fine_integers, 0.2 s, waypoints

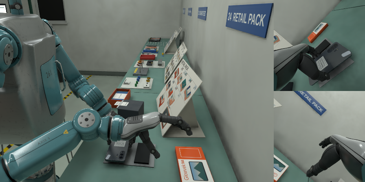R 504 -354 206, 71 -10 -69, 69 -10 72, 96, tips 15 -9 124, 21 102 125, 4 103 125. L 375 -97 35, 0 0 -100, -97 26 0, 70, tips 15 -5 125, 21 -90 126, 4 -90 125. Base. Camera 355 -806 537, 12 92 -37, 99 -13 -1
50416,-35374,20612,18532,16006,6824,9600,1471,-874,12377,2080,10197,12514,372,10254,12519,37534,-9700,3530,-19118,24928,36,6996,1518,-520,12467,2089,-8982,12557,402,-9049,12520,0,0,0

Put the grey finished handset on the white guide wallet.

50403,-35374,20620,18531,16005,6825,9600,1481,-931,12409,2086,10169,12552,370,10254,12520,37562,-9562,6730,-19106,24933,24,5466,1618,-3220,12167,2082,-7174,12454,402,-8144,12401,0,4,0
